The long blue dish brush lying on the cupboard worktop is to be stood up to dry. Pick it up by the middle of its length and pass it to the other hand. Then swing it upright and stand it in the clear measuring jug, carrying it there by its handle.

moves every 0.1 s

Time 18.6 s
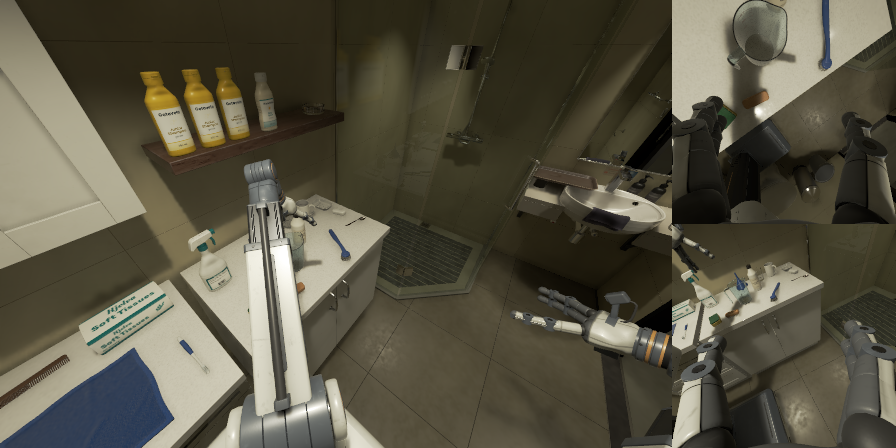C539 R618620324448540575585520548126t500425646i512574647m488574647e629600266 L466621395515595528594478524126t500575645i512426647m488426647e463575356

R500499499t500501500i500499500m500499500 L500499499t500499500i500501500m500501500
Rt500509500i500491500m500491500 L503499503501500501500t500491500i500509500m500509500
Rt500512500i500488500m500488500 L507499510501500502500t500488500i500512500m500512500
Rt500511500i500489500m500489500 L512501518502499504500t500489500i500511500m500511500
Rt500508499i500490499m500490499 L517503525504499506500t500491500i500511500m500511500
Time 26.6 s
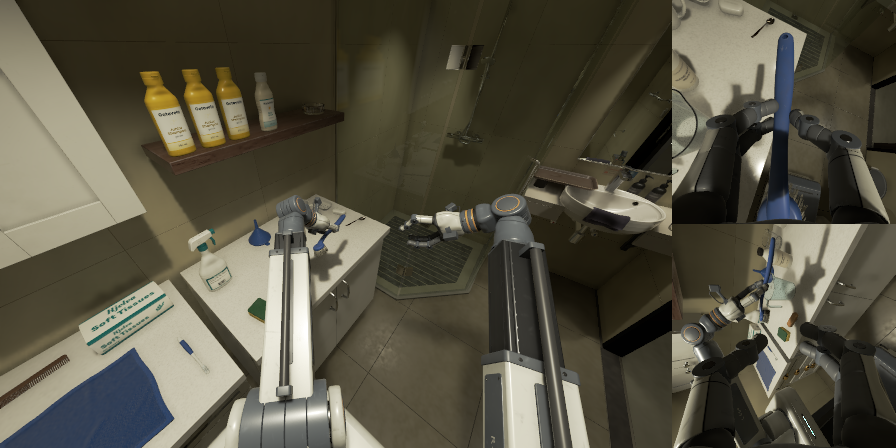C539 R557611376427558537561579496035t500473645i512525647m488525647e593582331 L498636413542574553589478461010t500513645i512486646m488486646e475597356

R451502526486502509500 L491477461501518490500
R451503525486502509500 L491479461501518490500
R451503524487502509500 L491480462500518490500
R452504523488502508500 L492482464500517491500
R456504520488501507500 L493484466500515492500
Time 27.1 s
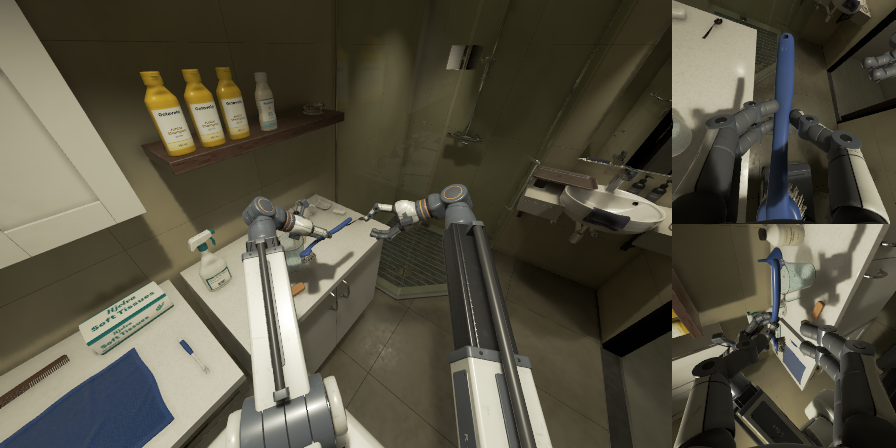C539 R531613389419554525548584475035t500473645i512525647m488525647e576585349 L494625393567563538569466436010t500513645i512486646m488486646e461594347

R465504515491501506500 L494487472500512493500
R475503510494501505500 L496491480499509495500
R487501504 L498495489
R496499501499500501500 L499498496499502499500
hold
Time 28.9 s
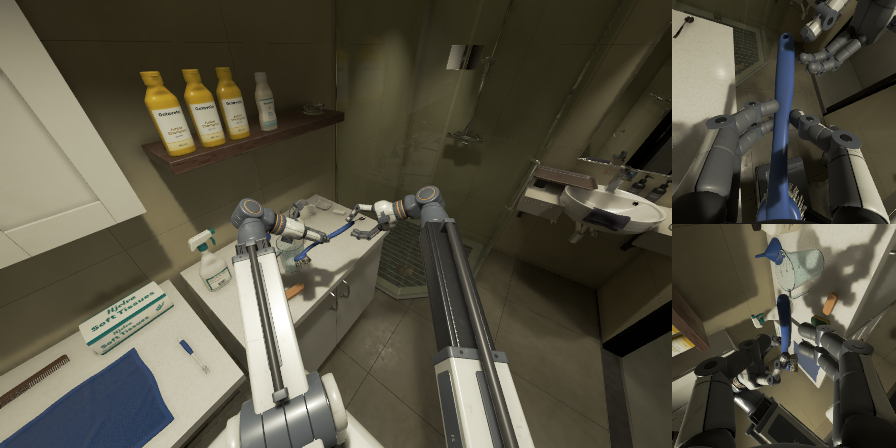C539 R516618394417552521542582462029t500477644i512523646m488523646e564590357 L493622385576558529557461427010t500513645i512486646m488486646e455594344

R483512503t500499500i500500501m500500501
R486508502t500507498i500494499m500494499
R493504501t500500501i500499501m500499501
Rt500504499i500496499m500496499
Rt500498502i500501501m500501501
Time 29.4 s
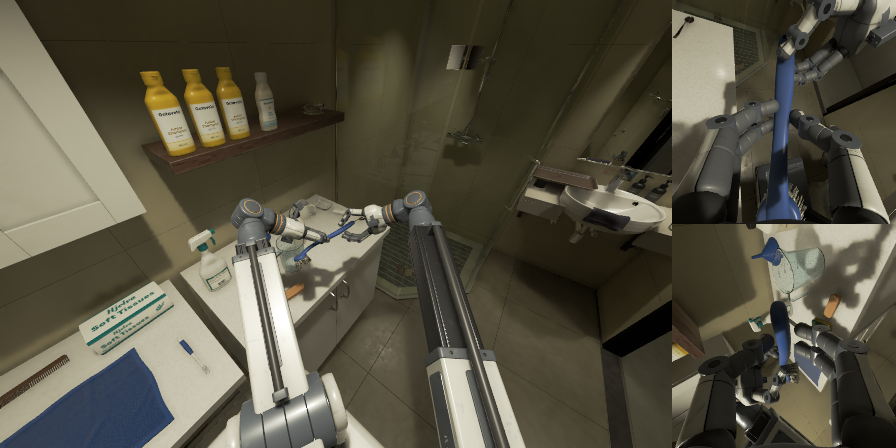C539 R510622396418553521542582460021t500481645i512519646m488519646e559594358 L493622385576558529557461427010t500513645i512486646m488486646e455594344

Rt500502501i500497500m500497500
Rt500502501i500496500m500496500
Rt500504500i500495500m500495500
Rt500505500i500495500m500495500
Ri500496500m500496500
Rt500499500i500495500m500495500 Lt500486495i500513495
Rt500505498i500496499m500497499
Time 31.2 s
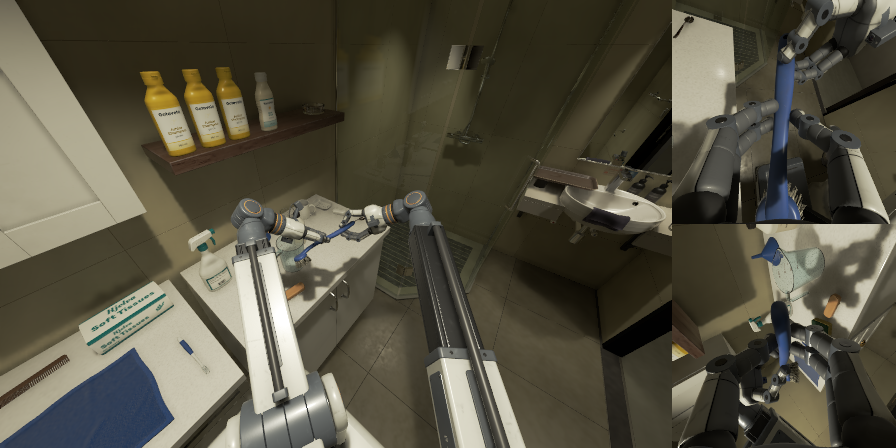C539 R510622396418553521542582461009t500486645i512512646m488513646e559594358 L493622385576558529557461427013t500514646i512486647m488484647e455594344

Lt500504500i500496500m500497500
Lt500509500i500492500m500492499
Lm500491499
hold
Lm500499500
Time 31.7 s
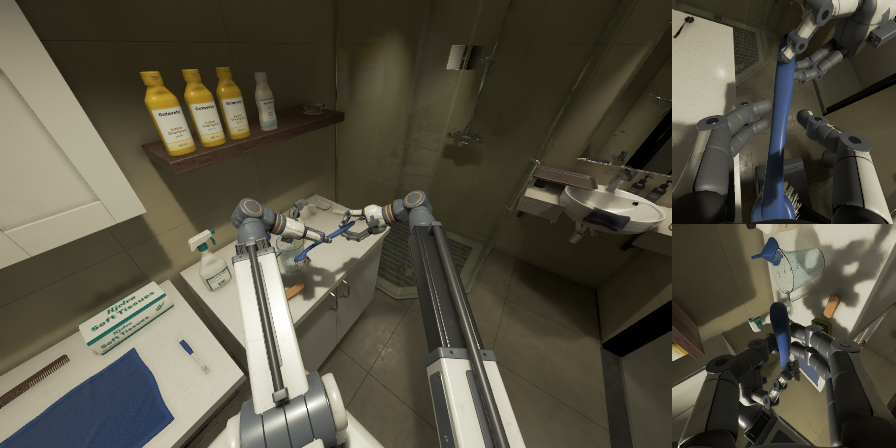C539 R510622396418553521542582461009t500486645i512512646m488513646e559594358 L493622385576558529557461427030t500524646i512478647m488475646e455594344

hold
L496496497t500508500i500491500m500494501
L488490494t500514500i500486500m500488500
R495497496502500499500 L476487491500499500500m500488500
R487495493505499497500 L464489490500496500500
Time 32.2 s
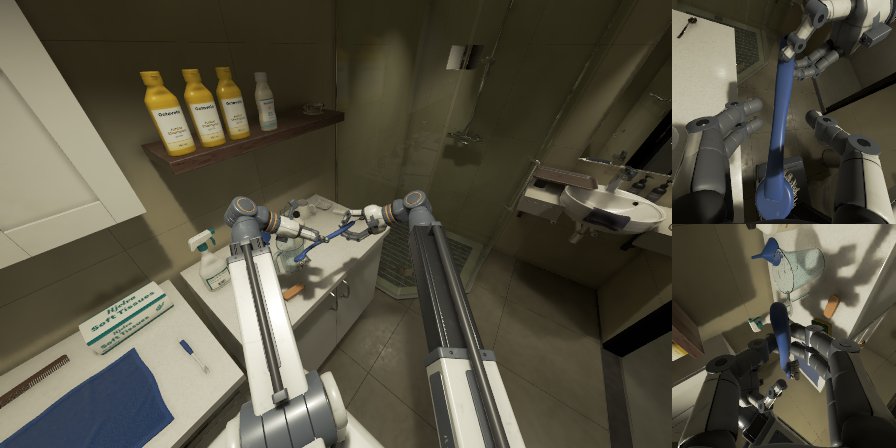C539 R510622396418553522542582461009t500486645i512512646m488513646e559593357 L490620383576558529557461427048t500533646i512468647m488468647e451592343

R477492489509497495500 L454496489500493500500
R469490486513496492500 L450502489500492500500
R464489485515496490500 L448505490500491500500
R463489486516496490500 L448506490500490501500
R464490489517495490500 L449506491500490501500
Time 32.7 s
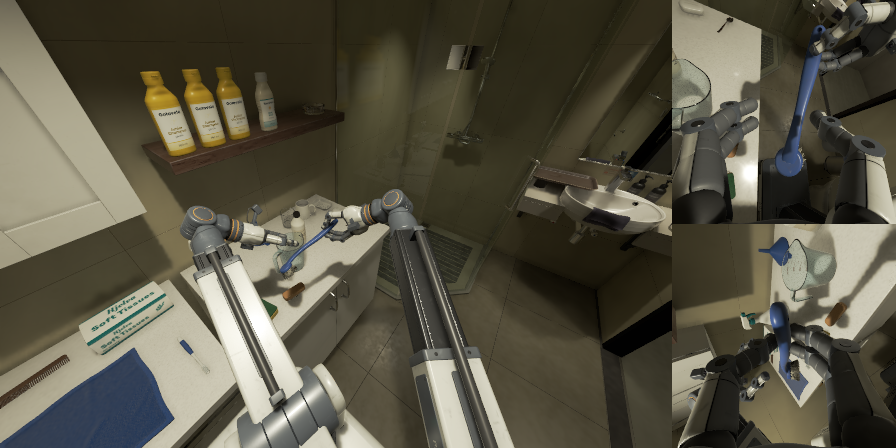C539 R497619390424558528555581479009t500486645i512512646m488513646e543588347 L465620379572558538566461435057t500538646i512463647m488463646e434593335

R466491491517495490500 L453506491500491501500
R467491494517496490500 L460505492500492500500
R468491496517496490500 L470504494500494500500
R470492498517495489500 L482502496500496500500
R472494500517495489500 L492500498
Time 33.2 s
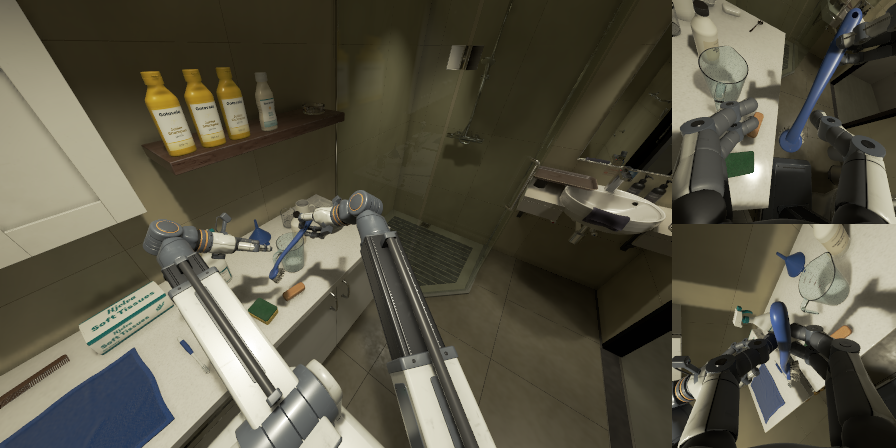C539 R478615388433561541571570511009t500486645i512512646m488513646e524584339 L444623376566558548574461445057t500538646i512463647m488463646e422595329

R474494503517495490500
R475494505517496490500 L501498499500500501500
R476495508517496489500 L502499499
R477495510517495489500
R479496513517495490500
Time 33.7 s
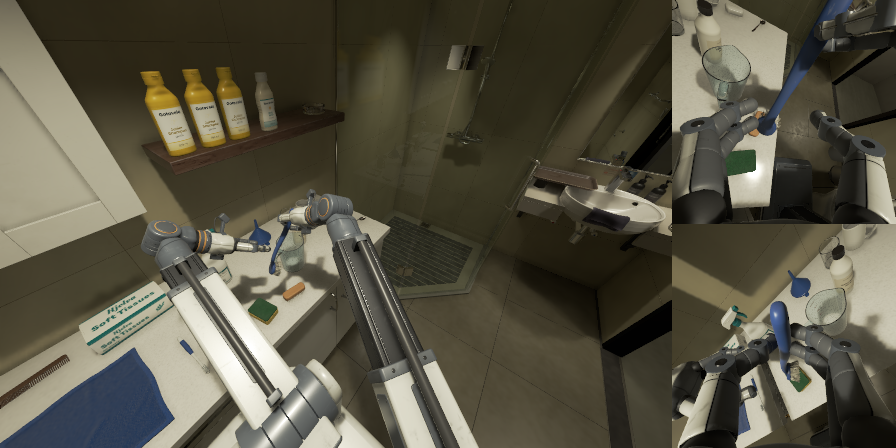C539 R465613392440559554580548536009t500486645i512512646m488513646e509583336 L443623375565558549575462446057t500538646i512463647m488463646e422595329

R480497516517496490500
R481498518517496490500
R483498520517495489500
R485498522517495489500
R487499525518496489500
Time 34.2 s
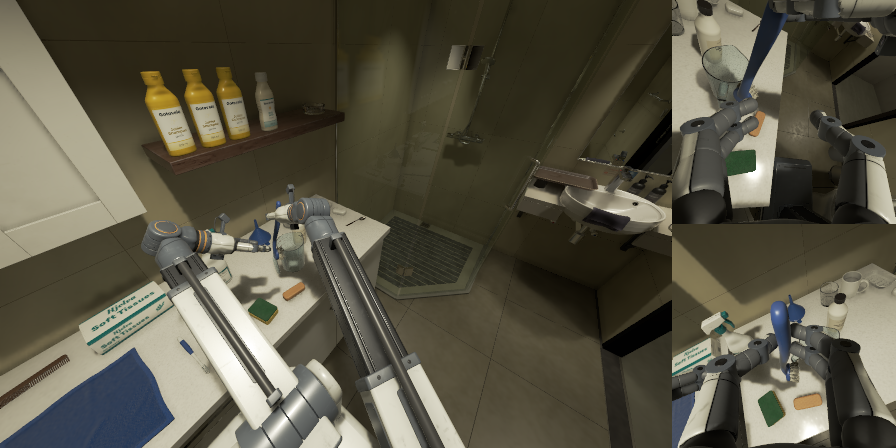C539 R455612402446552566583519553009t500486645i512512646m488512646e498586339 L444623375565558549575462446057t500538646i512463647m488463646e422594329

R488500527517496490500
R490500527516495490500
R493499525514496492500
R496500520511497494500
R498500513507499496500
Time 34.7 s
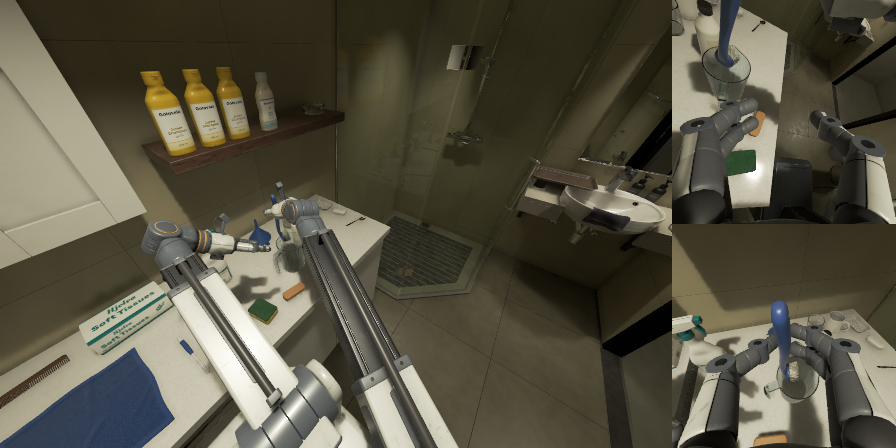C539 R450613414448543574580493560009t500486645i512512646m488512646e492591347 L444623375565558549575462446057t500538646i512463647m488463646e422594329

hold
R500498500
hold
hold
R501509499501499500500
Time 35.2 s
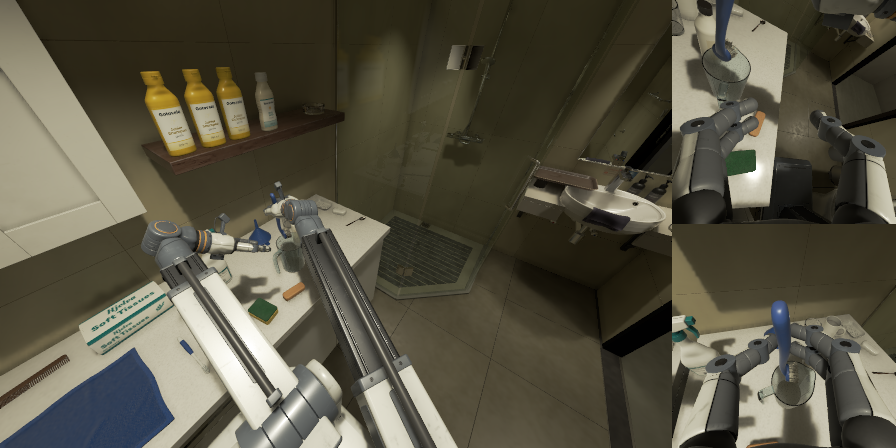C539 R450613417449541575579489560009t500486645i512512646m488512646e492592348 L444623375565558549575462446057t500538646i512463647m488463646e422594329

R502520498
R502533498
R502539498500500499500
R502546498
R502546498500499499500
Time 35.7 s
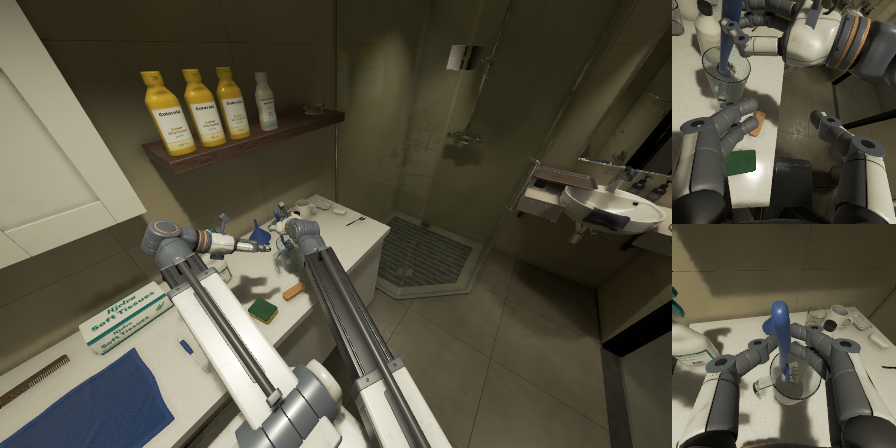C539 R450630417448541575578487561009t500486645i512512646m488512646e492606348 L444623375565558549575462446057t500538646i512463647m488463646e422594329

R502544497500499499500
R502541497
R501534496
R500527496
R500520496
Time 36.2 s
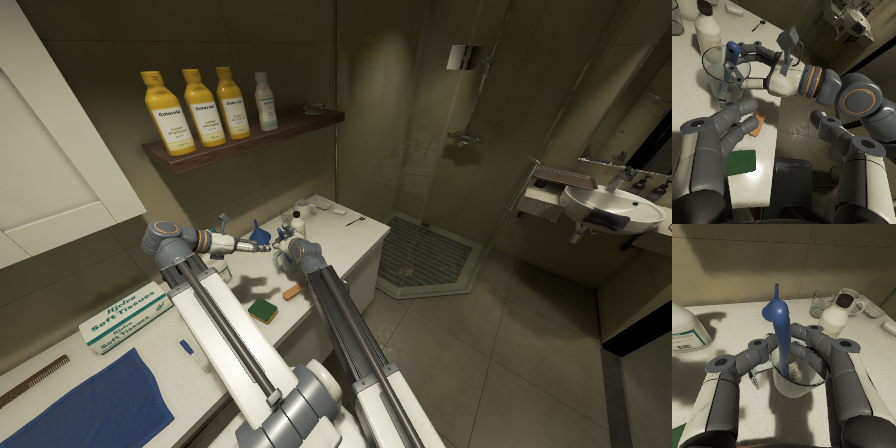C539 R450651415448541575578487561009t500486645i512512646m488512646e493623347 L444623375565558549575462446057t500538646i512463647m488463646e422594329

R501514497
R501507498
hold
hold
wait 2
R501498500501500500500
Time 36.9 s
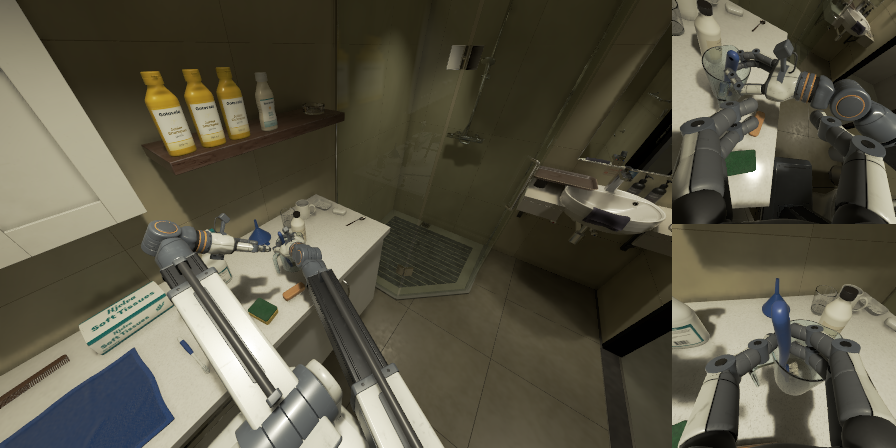C539 R451654415448542575578487561009t500486645i512512646m488512646e493626346 L444623375565558549575462446057t500538646i512463647m488463646e422594329

R500498500
hold
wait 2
Rt500511496i500491497m500491497
Rt500501500i500499500m500499500
Rt500499500i500501500m500502500
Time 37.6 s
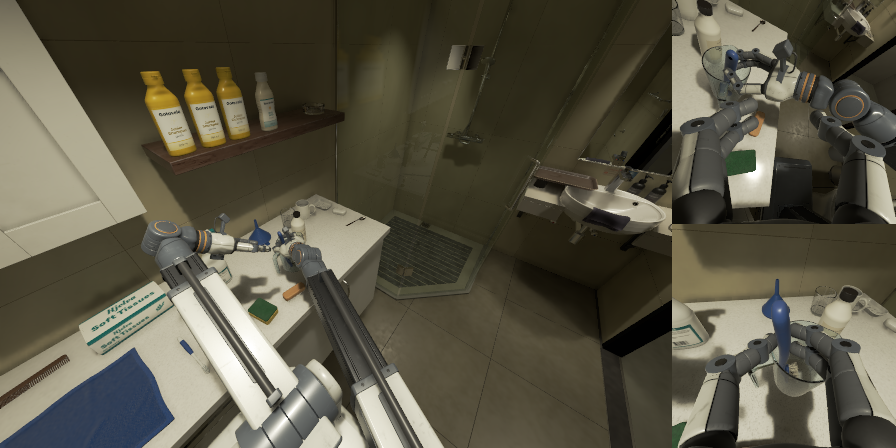C539 R450654415448541575578486561010t500486645i512513646m488513646e493627346 L444623375565558549575462446057t500538646i512463647m488463646e422594329

Rt500498500i500503500m500503500
Rt500497499i500503499m500504499
Rt500492500i500509500m500508500
Rt500490500i500509500m500509500
hold
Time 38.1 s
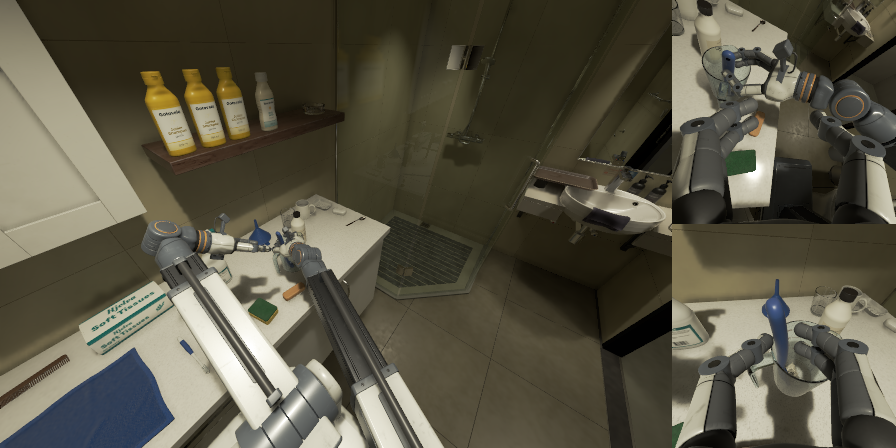C539 R450654415448541575578486561026t500478645i512521647m488520646e493627346 L444623375565558549575462446057t500538646i512463647m488463646e422595329

R501499499t500496500i500504500
Rt500499500m500502500
R504496495t500493500i500508500m500509500
R509492487t500489500i500511500m500512500
R516487477i500510500
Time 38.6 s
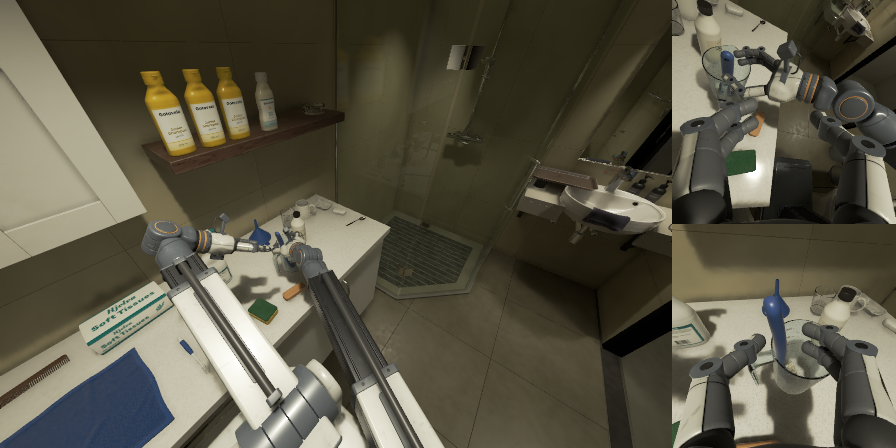C539 R451653414448541575578486561040t500471645i512528647m488528646e494626344 L444623375565558549575462446057t500538646i512463647m488463646e422594329

R522482468
R525479463
R525479462
R522481468
R517486475
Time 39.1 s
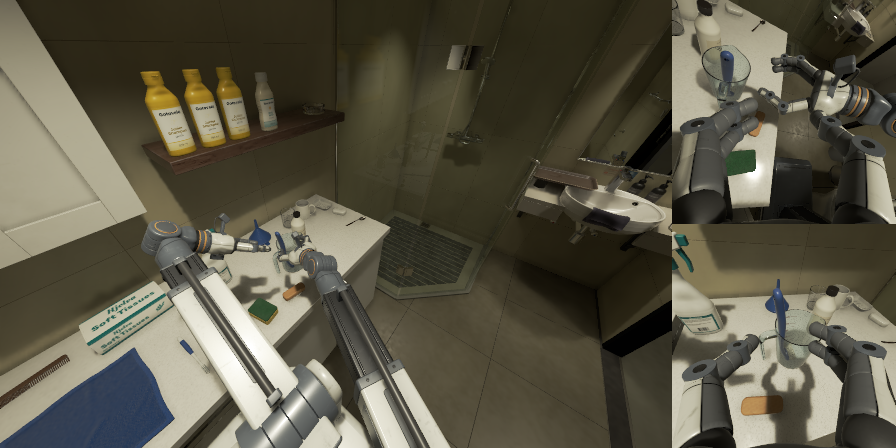C539 R463644396448541575578486561056t500463645i512535647m488536646e505618327 L444623375565558549575462446057t500538646i512463647m488463646e422595329

R511490485
R506495493
hold
hold
R500499499
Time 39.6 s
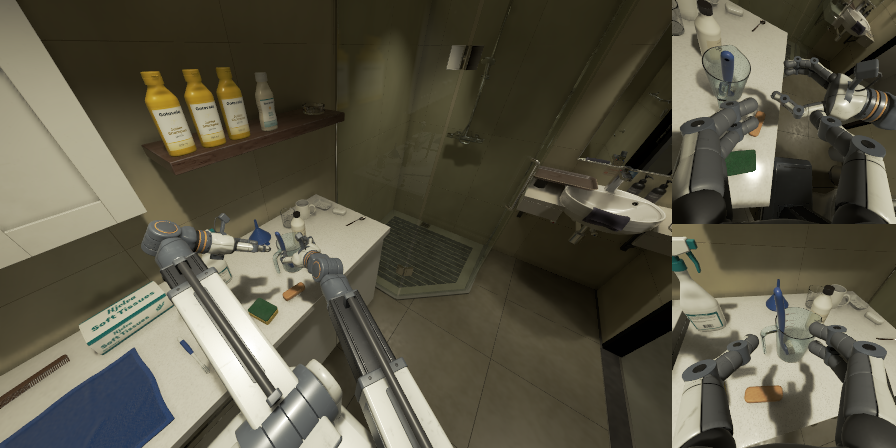C539 R466641393448541575578486561056t500463645i512535647m488536646e508616323 L443623376565558549575462446057t500538646i512463647m488463646e422595329

hold
hold
hold
hold
hold
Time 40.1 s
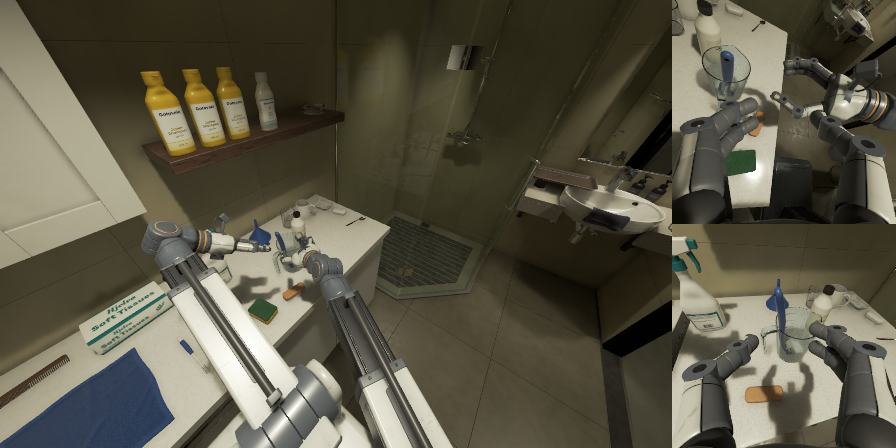C539 R466641392448541575578486561056t500463645i512535647m488536646e507616323 L444623375565558549575462446057t500538646i512463647m488463646e422595329

done
